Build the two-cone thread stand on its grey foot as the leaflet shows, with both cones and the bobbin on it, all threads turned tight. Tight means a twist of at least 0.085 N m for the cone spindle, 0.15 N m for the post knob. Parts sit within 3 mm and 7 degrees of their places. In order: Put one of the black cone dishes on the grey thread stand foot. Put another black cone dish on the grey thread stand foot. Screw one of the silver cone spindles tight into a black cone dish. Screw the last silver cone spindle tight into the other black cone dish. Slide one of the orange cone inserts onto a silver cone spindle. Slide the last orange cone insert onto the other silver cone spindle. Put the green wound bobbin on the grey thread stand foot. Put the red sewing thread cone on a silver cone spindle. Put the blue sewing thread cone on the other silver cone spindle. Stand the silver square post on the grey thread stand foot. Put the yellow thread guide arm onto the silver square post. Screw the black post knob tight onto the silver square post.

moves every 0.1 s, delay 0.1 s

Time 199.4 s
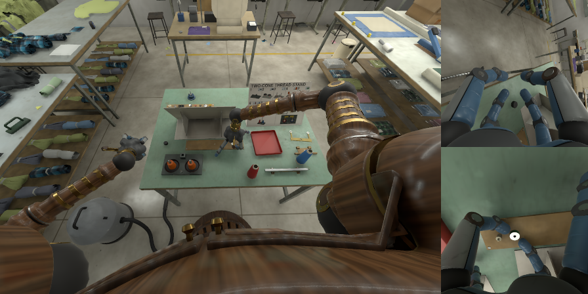C558 R524715388500600500436500577031t500475663i646500657m500526662r354500657e606588356 L378683368466562571451424543044t500532679i532500678m500468679r468500679e343617235 E489558

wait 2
Rt500503500m500497500
Rt500505500m500496500
Rm500495500
R500499500t500505500m500495500
Rt500505500m500495500
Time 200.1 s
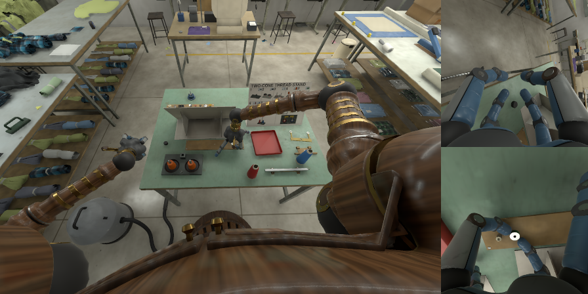C558 R524715388500600500436500577023t500479663i646500657m500522663r354500657e606588356 L378683368466562571451424543044t500532679i532500678m500468679r468500679e343617235 E489558

Rt500505500m500495500
Rt500500499m500499500
Rt500501498i497500502m500497497r503500503
R501500499t500502497i493500506m500495496r507500506
Rt500503498i492500506r507500506
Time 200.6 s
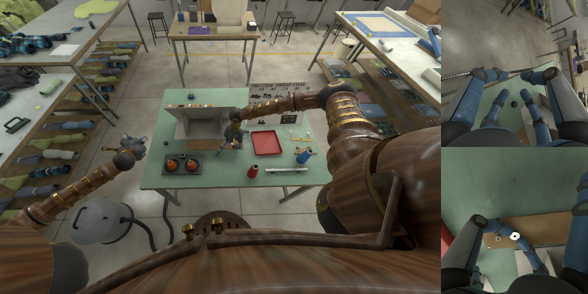C558 R524715388500600500436500577018t500481663i645500658m500519663r354500657e606588356 L378683368466562571451424543044t500532679i532500678m500468679r468500679e343617235 E489558

Rt500503498i492500506r508500506
Ri492500506r508500506
Ri492500505r508500506
Ri492500505r508500505
Ri492500505r508500505
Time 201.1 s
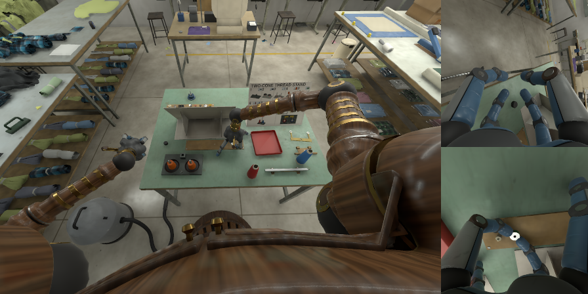C559 R524715388500600500436500577017t500482662i632500668m500518662r367500668e606588356 L378683368466562571451424543044t500532679i532500678m500468679r468500679e343617235 E489558

Ri493500504r507500504
R501497499i494500504r508500504
R501493499i493500504r507500504
R500487499500501500500
R498480498500502500500
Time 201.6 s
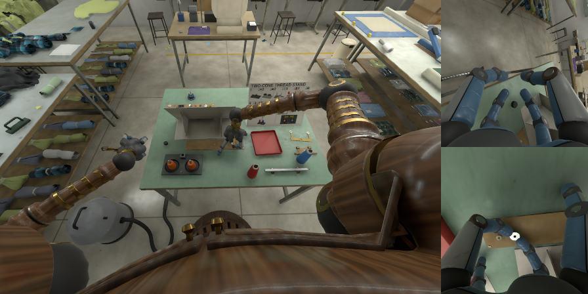C559 R524713388500600500437500577017t500482662i623500673m500518662r377500674e607586356 L378683368466562571451424543044t500532679i532500678m500468679r468500679e343617235 E489558

R493471494500504500500e501484503
R486464489500506500500e497482505
R478462485500508500500e492482507
R472464481499509500500e488485508
R467468478499509500500e483490509
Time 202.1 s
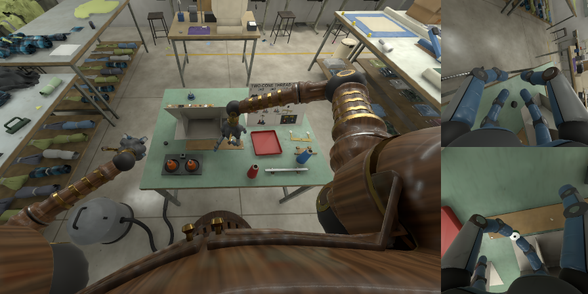C558 R516695383500600501446499584016t500482662i621500674m500518662r378500674e605577359 L378683368466562571451424543044t500532679i532500678m500468679r468500679e343617235 E489558

R464474476499508500500e478495510
R461480473499508500500e472499511
R459484472500508500500e468502511
R458488472500507500500e464504511
R459492472500507500500e462506510
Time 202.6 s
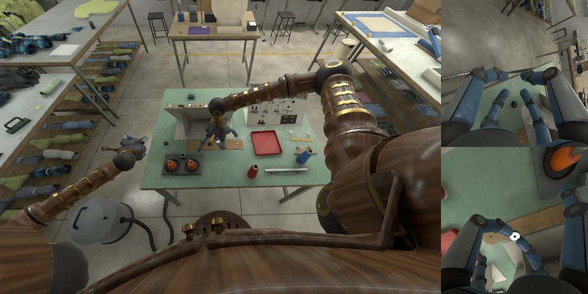C558 R495684369500600500460500592016t500482662i621500674m500518662r378500674e590576364 L378683368466562571451424543044t500532679i532500678m500468679r468500679e343617235 E489558

R458494471500507500500e460510508
R458497471500507501500e458511506
R458502471499507501500e457513504
R458505471499508501500e455514502
R458508472500508501500e456515500
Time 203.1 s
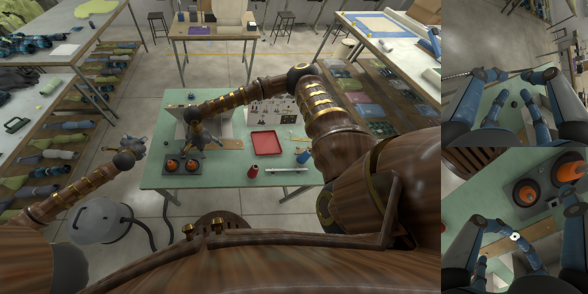C558 R473682355501600500472500596016t500482662i621500674m500518662r378500674e571580367 L379683368466562571451424543044t500532679i532500678m500468679r468500679e344617235 E489558

R460512472500508501500e457518497
R463517474500508501500
R466521477501508501500
R473523481501508501500
R480523486500508501500e475519491
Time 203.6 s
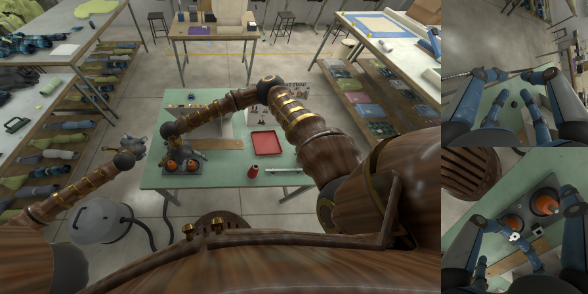C558 R451690340501600500489500599016t500482662i621500674m500518662r378500674e548590365 L379683368466562571451424543044t500532679i532500678m500468679r468500679e344617235 E489558

R488522491500506501500e483515493
R494519494500504501500e490513494
R498515497
R500511498501501501500
R501507498
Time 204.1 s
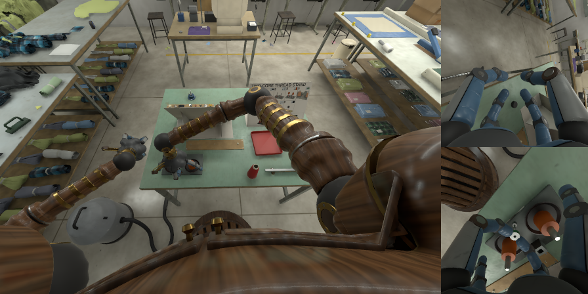C558 R444703336500600499499501600016t500482662i621500674m500518662r378500674e539599361 L379683369466562571451424543044t500532679i532500678m500468679r468500679e344617235 E489558

R501503500
R501501500
hold
hold
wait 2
R501500500
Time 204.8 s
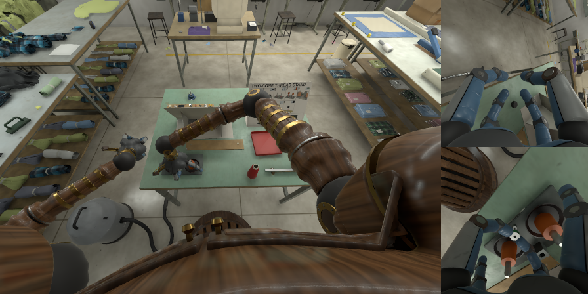C558 R444704336500600500499500600016t500482662i621500674m500518662r378500674e539600361 L379683369466562571451424543044t500532679i532500678m500468679r468500679e344617235 E489558

R502502500
R502503500
R502504499
R502504499
R501504499
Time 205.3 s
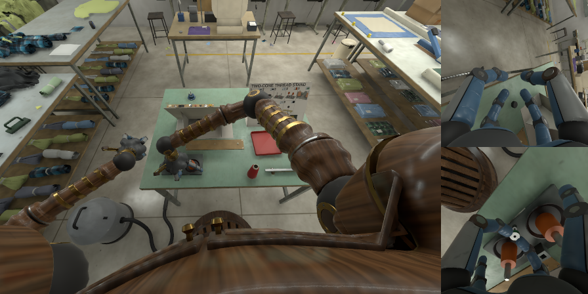C558 R444707336500600500499500600016t500482662i621500674m500518662r378500674e539601360 L379683369466562571451424543044t500532679i532500678m500468679r468500679e344617235 E489558

R501505499
R501505499
R501504500
R501504500
R501504499
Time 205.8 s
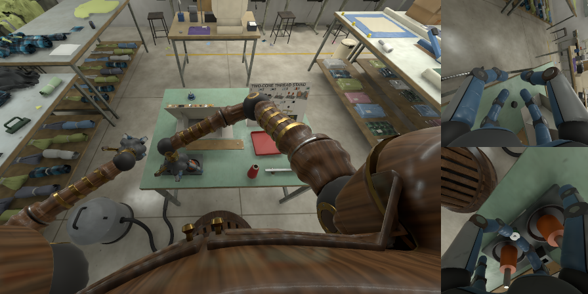C558 R444710336500600500499500600016t500482662i621500674m500518662r378500674e539603360 L379683369466562571451424543044t500532679i532500678m500468679r468500679e344617235 E489558

R501505499
R501504499e496501499
R501502499e497499500
R501499499e500503499
hold
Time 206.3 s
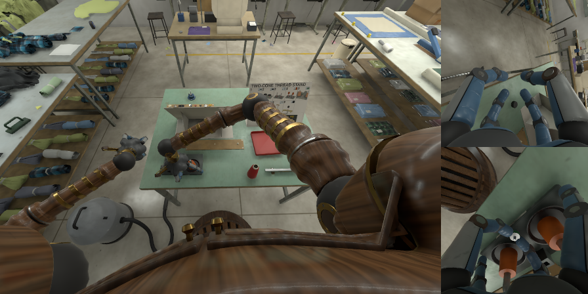C558 R444711336500600500499500600016t500482662i621500674m500518662r378500674e538603360 L379683369466562571451424543044t500532679i532500678m500468679r468500679e344617235 E489558

hold
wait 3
Rt500501500m499498499
R502500500500501500500t500500499m500499500
Rt500499500m500501500
Rt500498500m500502500
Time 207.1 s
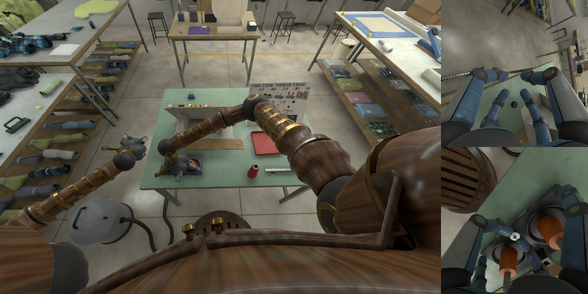C558 R444711336500600500500500600017t500481662i621500674m500518662r378500674e539604359 L379683369466562571451424543044t500532679i532500678m500468679r468500679e344617235 E489558

Rt500498500m500503500
R501498499t500497500m500503500
R501492499t500497500m500503500
R501485499i502500499r498500499
R501478499500499500500t500498500i513500493m500502500r487500492
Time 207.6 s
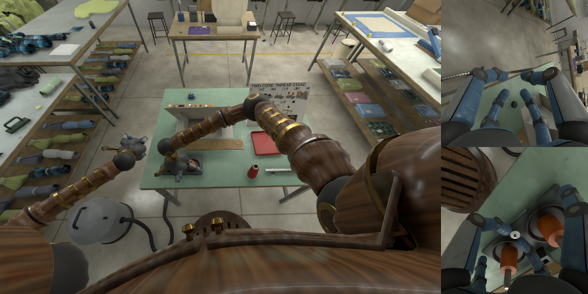C558 R444707336500600500500500600025t500477662i621500674m500522662r378500674e540603360 L379683369467562571451424543044t500532679i532500678m500468679r468500679e344617235 E489558

R501474499i518500489r484500490e500486505
R501479500500500500500t500499501i516500489r484500489e499488504
R500486499i512500491m500501501r487500490e499493502
R500493499i508500493
Ri506500495r494500495
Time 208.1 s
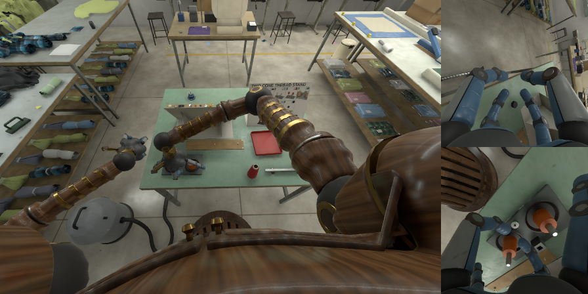C558 R444698336500600500500500600028t500476663i644500660m500524663r357500660e540597362 L379683369466562571451424543044t500532679i532500678m500468679r468500679e344617235 E489558

hold
Ri505500496
Rt500499500
Rt500490507i502500498m500511507
Rt500469516m500536518
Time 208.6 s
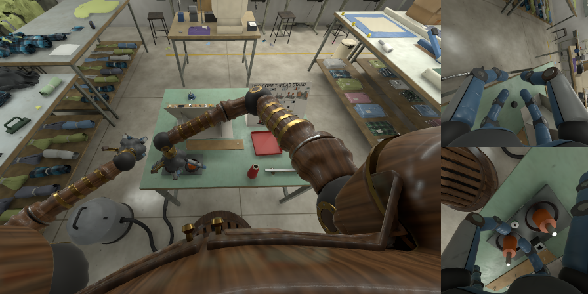C558 R444698336500600500500500600032t500474665i647500657m500526664r355500658e540598362 L379683369466562571451424543044t500532679i532500678m500468679r468500679e344617235 E489558

Rt500439518m500565518
Rt500430509m500567509
Rt500447500m500553499
Rt500472496m500529496
Rm500513497
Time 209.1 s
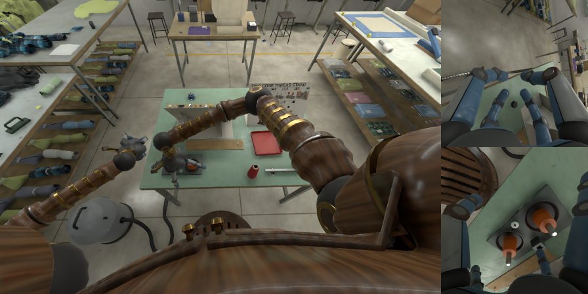C558 R444698336500600500500500600192t500393680i647500657m500606680r355500658e540598362 L379683369466562571451424543044t500532679i532500678m500468679r468500679e344617235 E489558

hold
Rt500498499
hold
R502498500t500507500m500497500 L501498499
R505493499500499499500t500514500m500492500 L498492499
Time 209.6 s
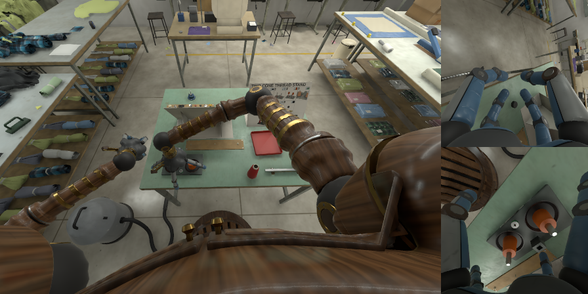C558 R444698336500600500500500600195t500391679i647500657m500609679r355500658e540597362 L379683368467562571451424543044t500532679i532500678m500468679r468500679e344617235 E489558

R509486499501499498500m500488500 L494485498500499500500
R516477498502498496500t500509500m500489500 L488474496500497500500
R524470497502497493500t500505500m500489500e502476507 L484464495500496500500
R530467496502496492500t500504500m500489500e504472508 L480460496500496501500
R532468496502496492500t500504500m500489500e506474507 L478460495501496501500
